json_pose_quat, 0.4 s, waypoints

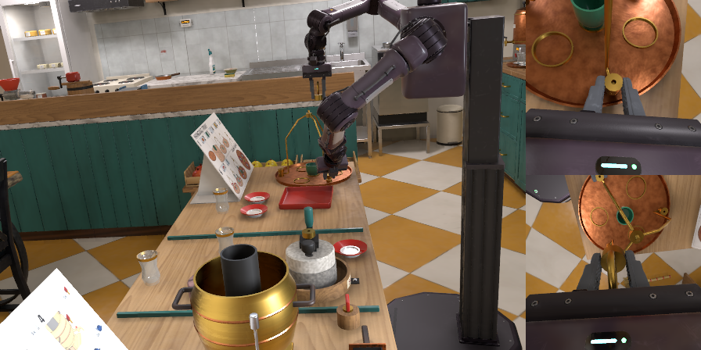R 464 -246 327, 1 0 -100, 99 15 1, 32. L 417 -122 36, 24 -67 -70, -94 -34 1, 23. Base. Camera 87 1716 651, 29 -91 -30, -96 -28 -10
{"right": {"position": [0.464, -0.246, 0.327], "rotation": [0.002, 0.653, 0.757, 0.004], "gripper": 0.032}, "left": {"position": [0.417, -0.122, 0.036], "rotation": [0.223, 0.757, -0.528, 0.314], "gripper": 0.023}, "base": [0.000, 0.000, 0.000]}

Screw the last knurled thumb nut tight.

{"right": {"position": [0.464, -0.247, 0.328], "rotation": [0.001, 0.654, 0.757, 0.004], "gripper": 0.022}, "left": {"position": [0.422, -0.122, 0.035], "rotation": [0.317, 0.521, -0.763, 0.213], "gripper": 0.013}}
